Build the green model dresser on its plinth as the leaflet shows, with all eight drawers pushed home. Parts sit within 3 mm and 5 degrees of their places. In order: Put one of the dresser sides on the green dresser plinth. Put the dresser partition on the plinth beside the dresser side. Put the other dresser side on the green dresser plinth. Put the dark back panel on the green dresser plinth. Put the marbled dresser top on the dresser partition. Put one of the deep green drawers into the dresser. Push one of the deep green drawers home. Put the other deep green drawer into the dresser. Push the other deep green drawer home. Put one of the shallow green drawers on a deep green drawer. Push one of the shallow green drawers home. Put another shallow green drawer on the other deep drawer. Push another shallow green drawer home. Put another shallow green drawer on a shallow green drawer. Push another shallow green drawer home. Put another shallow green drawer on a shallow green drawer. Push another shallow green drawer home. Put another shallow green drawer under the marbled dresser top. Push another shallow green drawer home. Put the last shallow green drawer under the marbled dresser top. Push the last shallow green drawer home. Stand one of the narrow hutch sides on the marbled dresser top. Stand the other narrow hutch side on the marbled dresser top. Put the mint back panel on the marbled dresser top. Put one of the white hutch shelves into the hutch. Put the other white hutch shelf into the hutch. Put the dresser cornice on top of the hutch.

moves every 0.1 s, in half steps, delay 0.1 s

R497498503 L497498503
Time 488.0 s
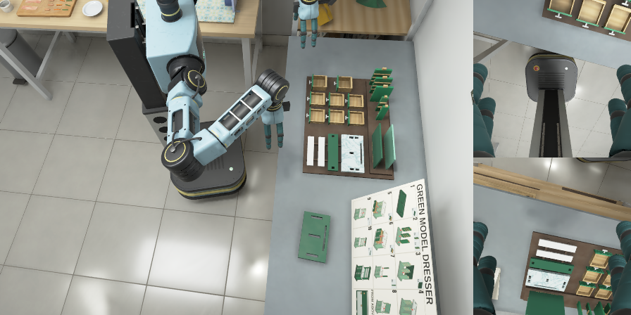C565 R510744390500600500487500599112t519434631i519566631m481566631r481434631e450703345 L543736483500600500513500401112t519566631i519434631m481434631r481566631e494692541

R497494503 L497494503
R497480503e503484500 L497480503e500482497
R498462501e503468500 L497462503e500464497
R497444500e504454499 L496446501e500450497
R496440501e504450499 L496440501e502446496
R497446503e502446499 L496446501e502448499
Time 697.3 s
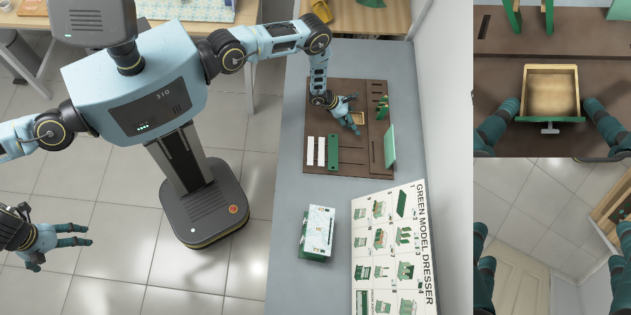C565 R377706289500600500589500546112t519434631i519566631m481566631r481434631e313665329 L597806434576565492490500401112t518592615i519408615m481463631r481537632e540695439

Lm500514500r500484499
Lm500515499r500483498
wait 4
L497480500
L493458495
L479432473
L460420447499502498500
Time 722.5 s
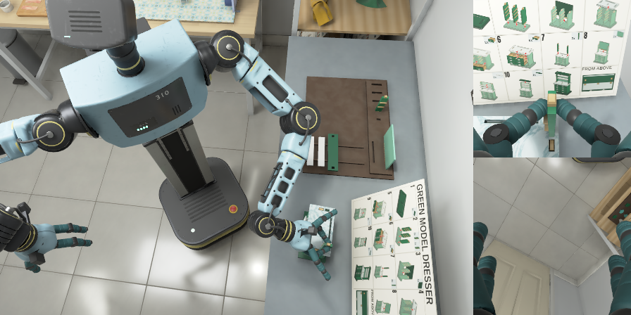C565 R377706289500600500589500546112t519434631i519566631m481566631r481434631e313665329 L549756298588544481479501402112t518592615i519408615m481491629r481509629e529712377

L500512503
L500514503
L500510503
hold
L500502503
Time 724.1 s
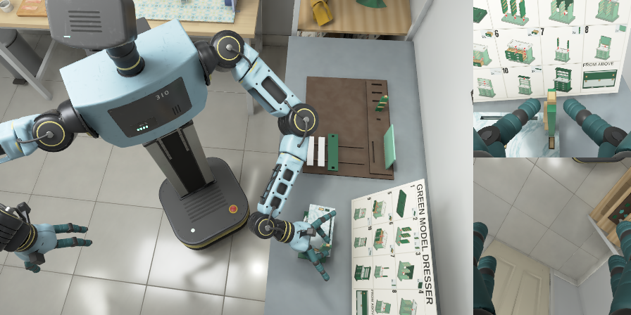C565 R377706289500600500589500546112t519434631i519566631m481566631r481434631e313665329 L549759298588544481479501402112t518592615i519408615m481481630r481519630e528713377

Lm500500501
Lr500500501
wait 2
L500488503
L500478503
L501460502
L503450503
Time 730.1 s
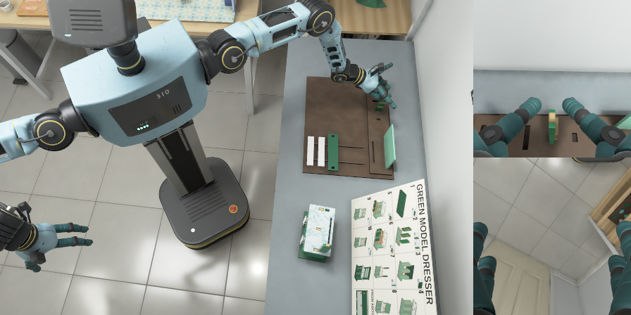C565 R377706289500600500589500546112t519434631i519566631m481566631r481434631e313665329 L623773443590542490489500401112t518592615i519408615m481482631r481518631e540681444

L497544500
L498546501
L498544501
L497538503
L497524500
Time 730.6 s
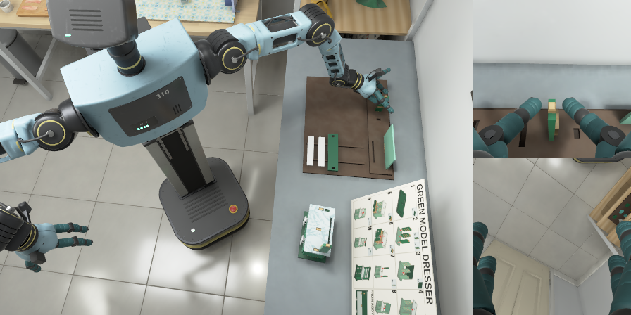C565 R377706289500600500589500546112t519434631i519566631m481566631r481434631e313665329 L623781443590542489488500401112t518592615i519408615m481482631r481518631e541689441

hold
hold
hold
Lm500507500r500493500
Lm500517494r500483494
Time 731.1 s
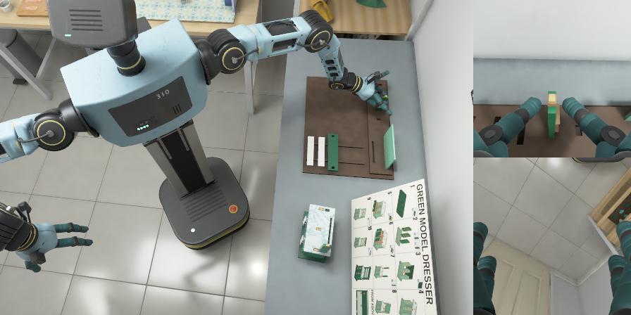C565 R377706289500600500589500546112t519434631i519566631m481566631r481434631e313665329 L623784443590542490489500401112t518592615i519408615m481482631r481518631e541693439

Lm500517494r500483494
Lm500514494r500486494
Lm500517491r500483491
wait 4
L498480501
L495462497
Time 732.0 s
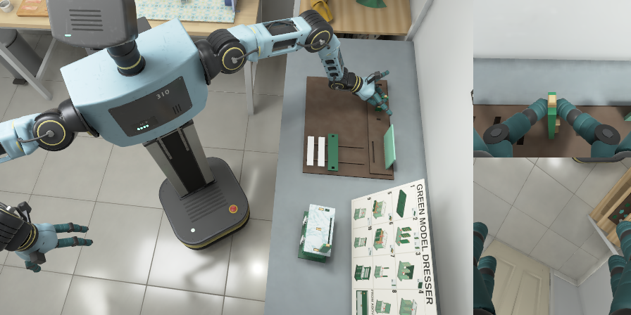C565 R377706289500600500589500546112t519434631i519566631m481566631r481434631e313665329 L623784443590542490489500401112t518592615i519408615m481491629r481509629e541693439

L485446479
L468442454500502500500
L453444424
L441452403500504500500e491442526
L434458390e488460523
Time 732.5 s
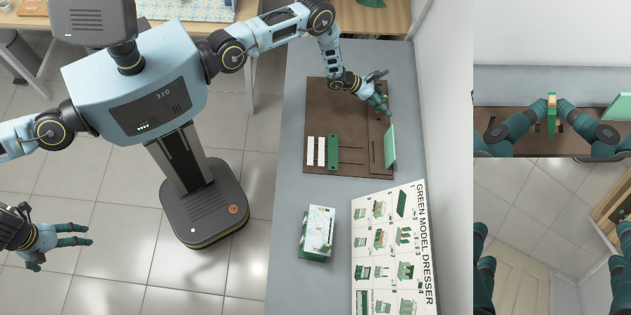C565 R377706289500600500589500546112t519434631i519566631m481566631r481434631e313665329 L618774434590542490489501401112t518592615i519408615m481491629r481509629e540681443

L433462389498506501500e489470518
L433464389
L433464389499506498500
L432462387
L430462388499504498500
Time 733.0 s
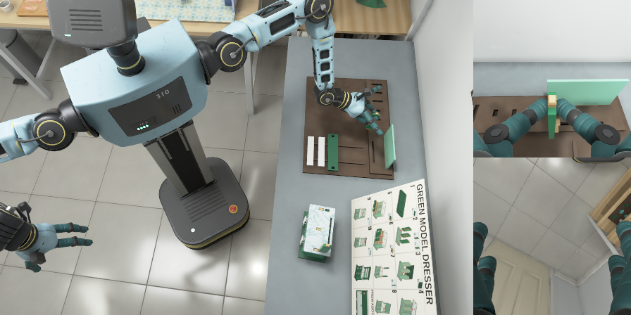C565 R377706289500600500589500546112t519434631i519566631m481566631r481434631e313665329 L604766411590543487486500401112t518592615i519408615m481491629r481509629e538674447

L430462388
L430464388500504500500
L433464389500504500500
L432464390500504500500
L432464390499504498500
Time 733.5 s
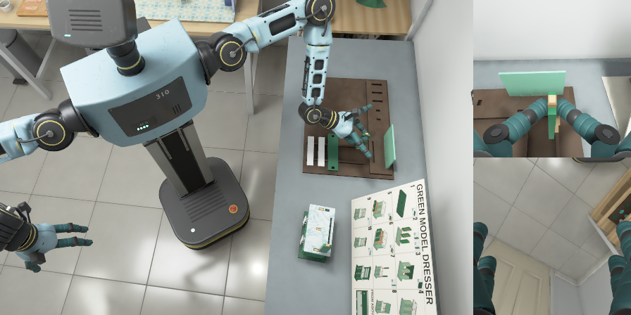C565 R377706289500600500589500546112t519434631i519566631m481566631r481434631e313665329 L589759387589543486484501401112t518592615i519408615m481491629r481509629e540676445

L432464390499504498500
L432464390
L434464390500504500500
L432468390
L430474388500504500500e515560419
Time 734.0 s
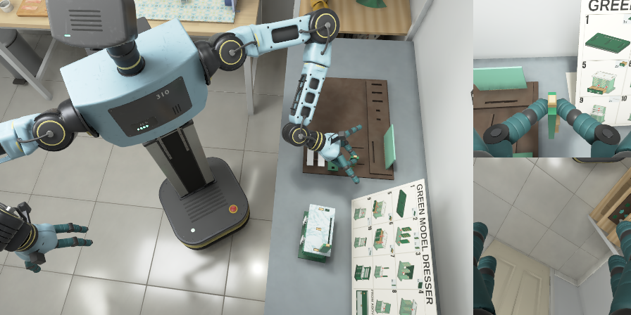C565 R377706289500600500589500546112t519434631i519566631m481566631r481434631e313665329 L575751363589542484482501402112t518592615i519408615m481491629r481509629e543686436

L430482388e510562404
L432486387499504498500
L430494388
L434502396
L452518425
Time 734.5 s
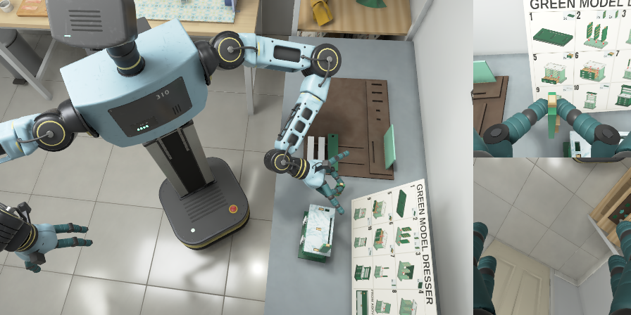C565 R377706289500600500589500546112t519434631i519566631m481566631r481434631e313665329 L560748339589542482480501402112t518592615i519408615m481491629r481509629e545699416

L473532460
L490530488
hold
L500504503498502501500
L500500503
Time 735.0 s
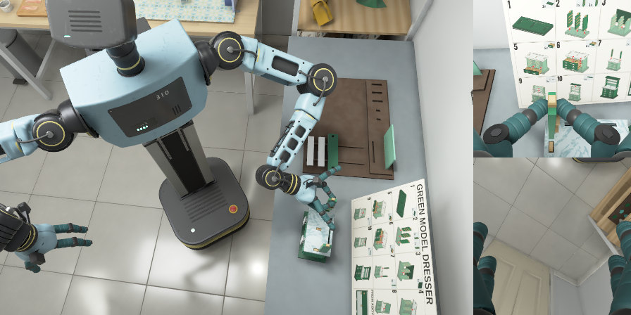C565 R377706289500600500589500546112t519434631i519566631m481566631r481434631e313665329 L555753331589542482480500402112t518592615i519408615m481491629r481509629e542706405

hold
hold
L501500502
L501502502
L501506502
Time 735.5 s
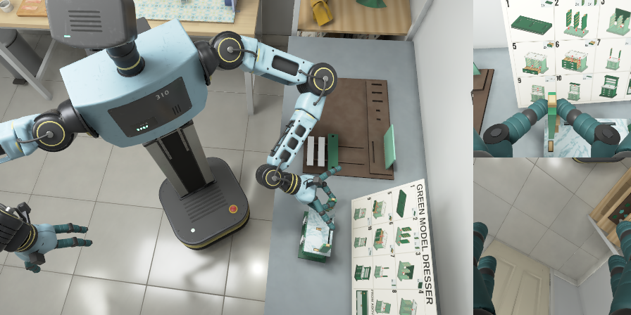C565 R377706289500600500589500546112t519434631i519566631m481566631r481434631e313665329 L555753331589542481479500402112t518592615i519408615m481491629r481509629e542706406

L501510502
L500512503
L500512503
L500514503
L500514503
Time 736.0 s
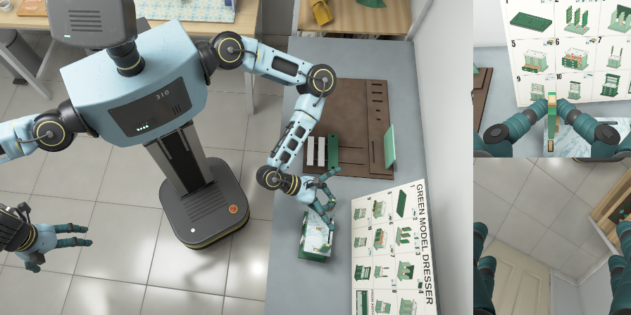C565 R377706289500600500589500546112t519434631i519566631m481566631r481434631e313665329 L556755331589542481479500402112t518592615i519408615m481491629r481509629e542707405

L500514503
L500514503
L500510503
L500506503
hold
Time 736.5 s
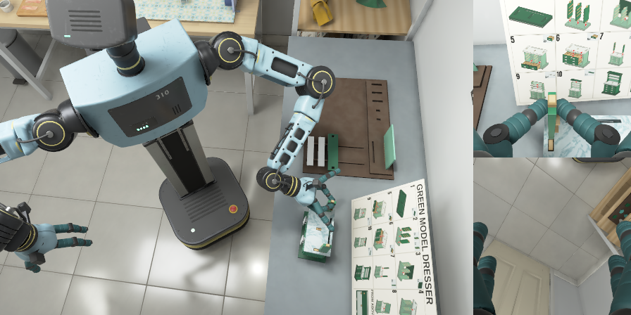C565 R377706289500600500589500546112t519434631i519566631m481566631r481434631e313665329 L556758331589542481479500402112t518592615i519408615m481491629r481509629e541708405

hold
hold
Lm500491499r500509499
Lm500493498r500507498
Lm500493498r500507498
Lm500492500r500508500
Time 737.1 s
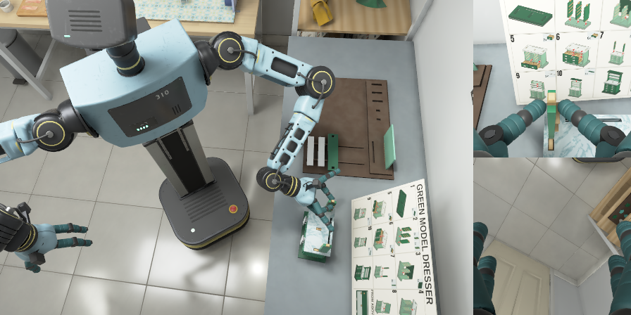C565 R377706289500600500589500546112t519434631i519566631m481566631r481434631e313665329 L556758331589542481479500402112t518592615i519408615m481486627r481515628e541708405

Lm500496503r500504503
Lm500499503r500501503
Lm500501503r500499503
hold
hold
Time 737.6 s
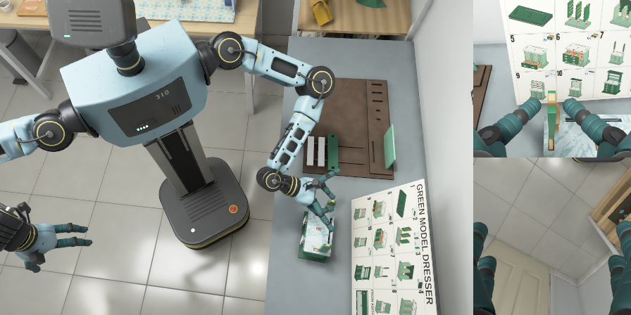C565 R377706289500600500589500546112t519434631i519566631m481566631r481434631e313665329 L556758331589542481479500402112t518592615i519408615m481481631r481519631e541708405

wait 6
L500490503
L500478503
L500460503
L500450503
L503448503
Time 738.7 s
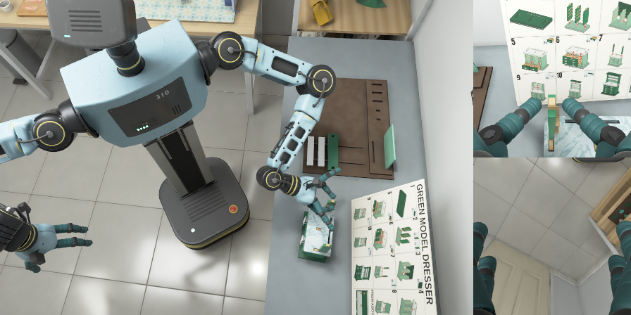C565 R377706289500600500589500546112t519434631i519566631m481566631r481434631e313665329 L556755331588542481479500402112t518592615i519408615m481482631r481518631e542707405

L501454502
L501470502
hold
hold
hold
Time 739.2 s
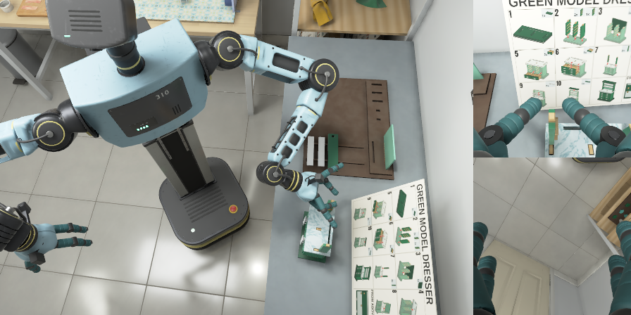C565 R377706289500600500589500546112t519434631i519566631m481566631r481434631e313665329 L556747331588542481479500402112t518592615i519408615m481482631r481518631e543704407

L500482503
L500468503
L500456503
L500458503
L500472503
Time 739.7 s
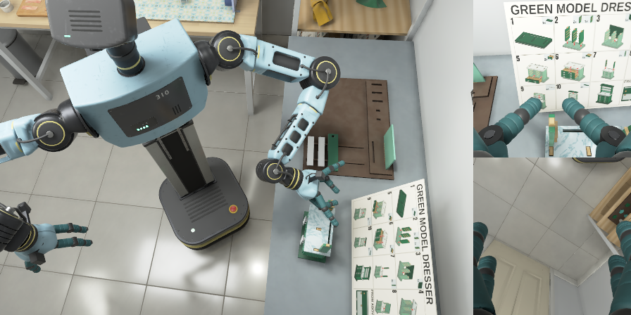C565 R377706289500600500589500546112t519434631i519566631m481566631r481434631e313665329 L556742331588542481479500402112t518592615i519408615m481482631r481518631e544702407

L500486503
hold
hold
hold
B504502504
B514509514
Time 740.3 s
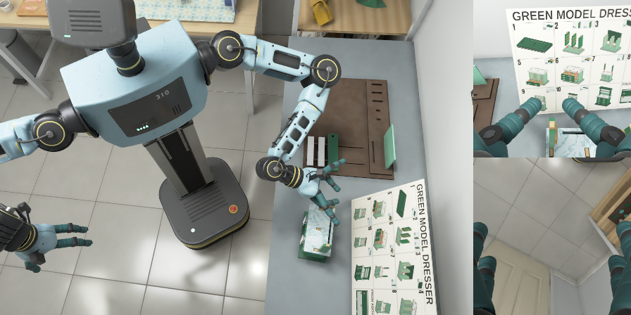C565 R377706289500600500589500546112t519434631i519566631m481566631r481434631e313665329 L556740332589542481479500402112t518592615i519408615m481482631r481518631e544701407

B527518526
B535524533
B534524533
B525518525
B512508512
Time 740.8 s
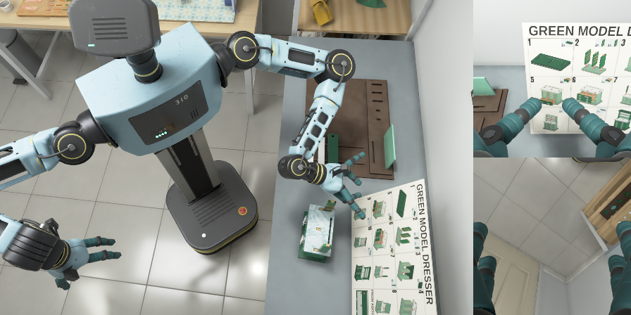C565 R401706278500600500584500554112t519434631i519566631m481566631r481434631e334665312 L576740336590543489487500401112t518592615i519408615m481482631r481518631e557701411

hold
hold
hold
hold
hold
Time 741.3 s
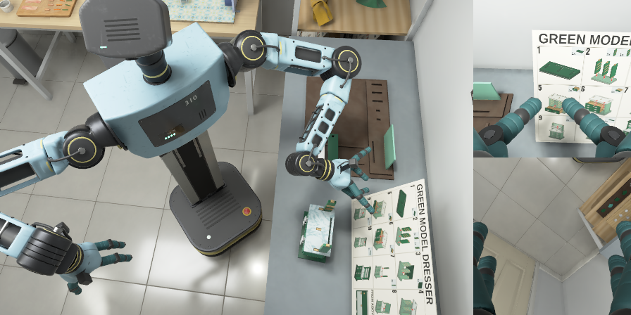C565 R403706278500600500583500555112t519434631i519566631m481566631r481434631e338664310 L577738339590542490489500401112t518592615i519408615m481482631r481518631e559701412

hold
hold
hold
hold
hold
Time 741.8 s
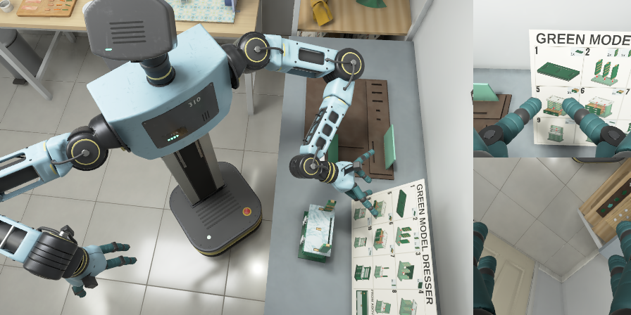C565 R406706277500600500583500556112t519434631i519566631m481566631r481434631e338665310 L580740338590542490489500401112t518592615i519408615m481482631r481518631e560701412

hold
L504502502t500497503i500506504m500501500r500499500
L509500513495494504500t500469515i500538516m500502500r500498500
L515498529494486508500t500463515
L528498547488474513500t500470510
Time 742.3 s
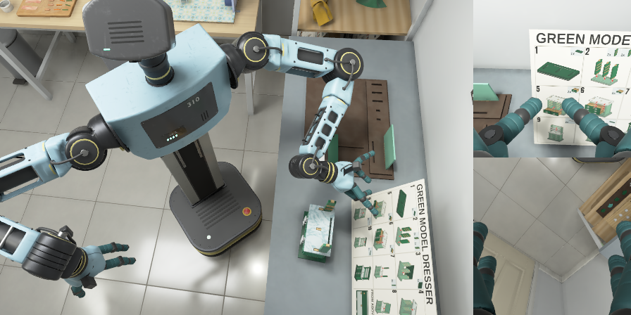C565 R406706276500600500583500556112t519434631i519566631m481566631r481434631e338665310 L580740338590543491490500401112t518584621i519417622m481483631r481518631e559701413

L538500560486468517500t500482502i500518502
L542504564483462520500t500486501i500514501
L545508564483462523500t500487500i500513500
L544514563483460523500t500488500i500513500
L542518564481460521500t500488500i500512500
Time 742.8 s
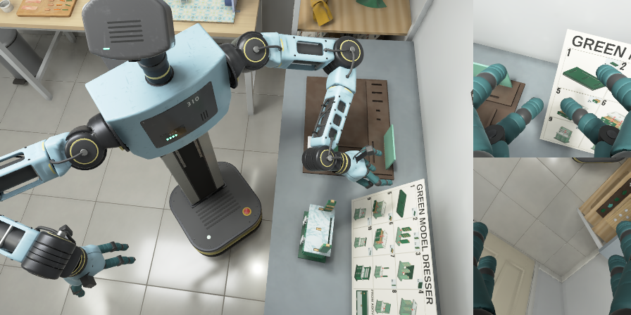C565 R406706276500600500583500556112t519434631i519566631m481566631r481434631e338665310 L587741350584553505513490401076t518545631i519453631m481484631r481516631e560697420

L539526561481460521500t500488500i500512500
L538530560481462521500t500488500i500512500
L537538555483462523500t500488500i500512500
L537542555483462523500t500488500i500512500
L534548552483460523500t500492500i500512500
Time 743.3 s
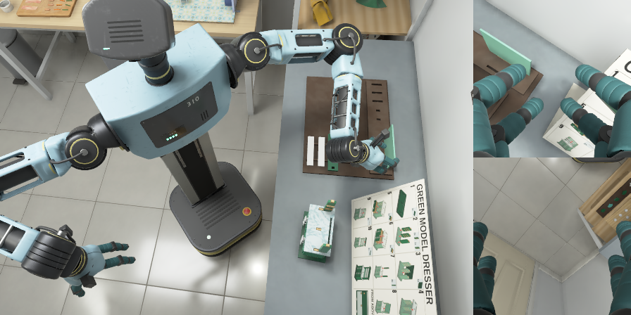C565 R406706276500600500583500556112t519434631i519566631m481566631r481434631e338665310 L596747363571568520542481411040t519527631i519471631m481484631r481516631e560693427

L534550552481460521500t500495500i500505500
L533554551481462521500t500497500i500505500
L534554552481462521500t500497499i500503499m500504499r500496499
L534552552481462521500t500493497i500511496m500511496r500489496
L534550552481462521500t500499500i500502500m500499500r500501500
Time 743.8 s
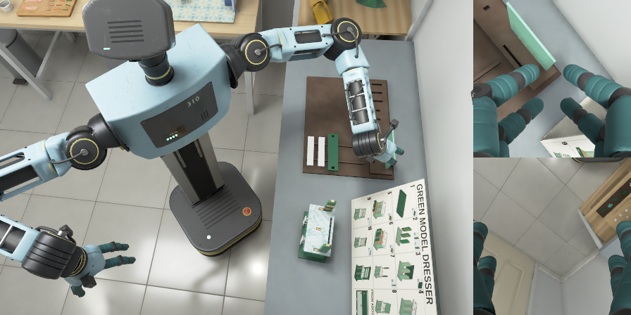C565 R406706276500600500583500556112t519434631i519566631m481566631r481434631e338665310 L603758373552581528569480430020t519517631i519481631m481484631r481516631e559692430

L536546554481462521500
L538540557481462521500m500494502
L539534561481462521500
L542526564483462520500
L545518567483462520500
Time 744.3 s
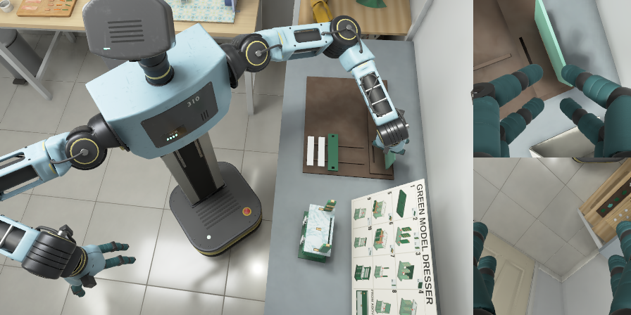C565 R406706276500600500583500556112t519434631i519566631m481566631r481434631e338665310 L610769385529591528588486455016t519516631i519484631m481484631r481516631e558692432

L544514570481462521500
L544512570481462521500
L542510567483464520500
L533520554488472513500
L522528534492482509500
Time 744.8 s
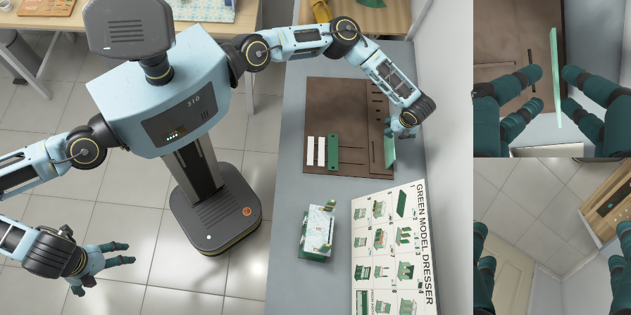C565 R406706277500600500583500556112t519434631i519566631m481566631r481434631e338665310 L620773399507598521599497483016t519516631i519484631m481484631r481516631e558693431

L510526518
hold
hold
hold
hold
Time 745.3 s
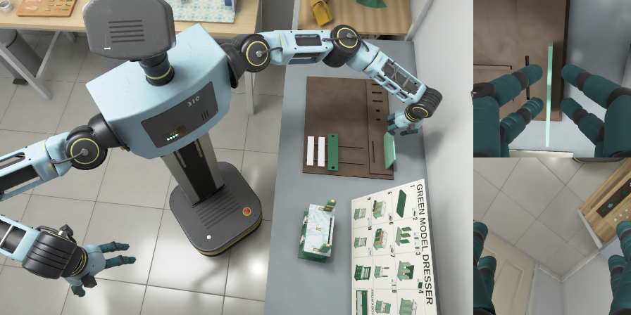C565 R406706276500600500583500556112t519434631i519566631m481566631r481434631e338665310 L623777403501598518600501491016t519516631i519484631m481484631r481516631e559696427

hold
hold
L497498500
hold
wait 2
L494516500
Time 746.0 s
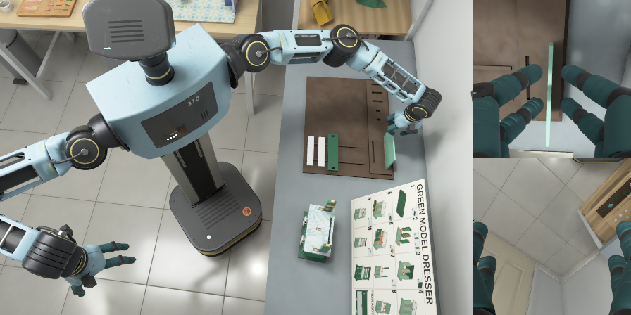C565 R406706277500600500583500556112t519434631i519566631m481566631r481434631e338665310 L623777403501598518600501491016t519516631i519484631m481484631r481516631e559696427

L493532498500504500500
L493546498
L494546500
L497544500
L498538501
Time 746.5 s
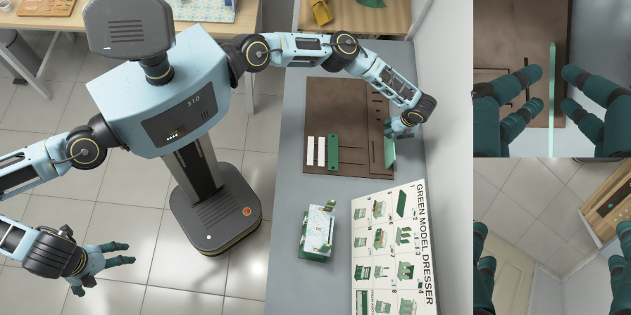C565 R406706277500600500583500556112t519434631i519566631m481566631r481434631e338665310 L622784403501598518599501489016t519516631i519484631m481484631r481516631e558699425

L498526501
hold
hold
hold
hold
Lt500495500i500504500m500504500r500496500
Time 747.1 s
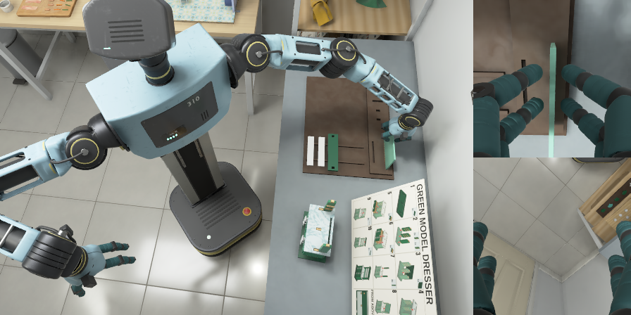C565 R406706277500600500583500556112t519434631i519566631m481566631r481434631e338665310 L622789403501598518599501489016t519516631i519484631m481484631r481516631e558702422

hold
Lt500495500i500505500m500505500r500496500
Lt500495500i500505500m500505500r500496500
Lt500495500i500504500m500505500r500496500
Lt500495500i500505500m500505500r500496500
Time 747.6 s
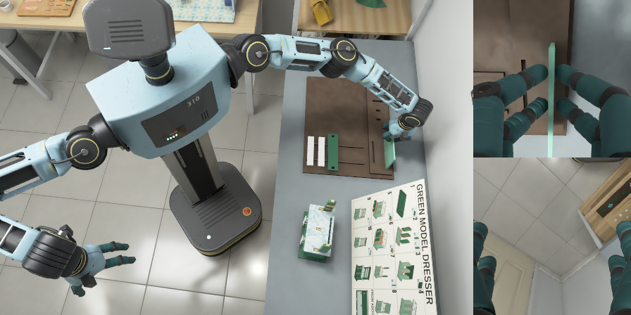C565 R406706277500600500583500556112t519434631i519566631m481566631r481434631e338665310 L622789403501598518599501489004t518509631i519489631m481489631r481512631e558702422

Lt500501500i500499500m500499500r500496500
Li500499500m500499500r500495501
Lt500495498i500506498m500506498r500496498
Lt500488495i500516493m500516493r500488493
Lt500484493i500524488m500524488r500480488
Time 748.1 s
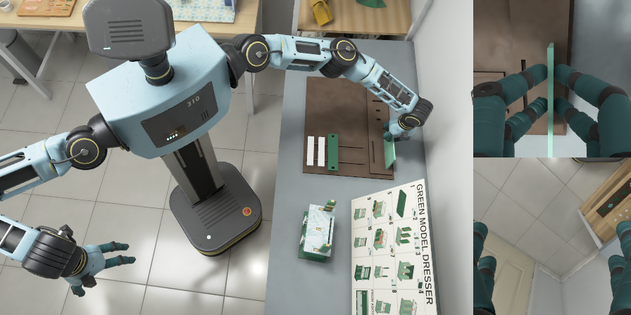C565 R406706277500600500583500556112t519434631i519566631m481566631r481434631e338665310 L622789403501598518599501489001t518508631i519490631m481490631r481508631e558702422

Lt500484492i500524487m500524487r500478487
L498486501
L497468500
L493438495
L488410489
L483388480
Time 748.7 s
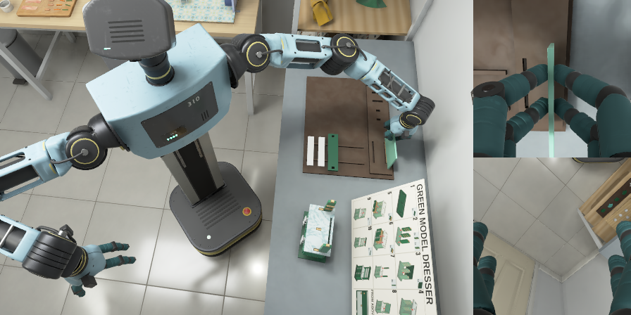C565 R406706277500600500583500556112t519434631i519566631m481566631r481434631e338665310 L622784402502598518599500489000t518506631i519491631m481492631r481507630e558700425

L478376474
L469376461498502501500
L459386446
L447406427
L436434410500502503500
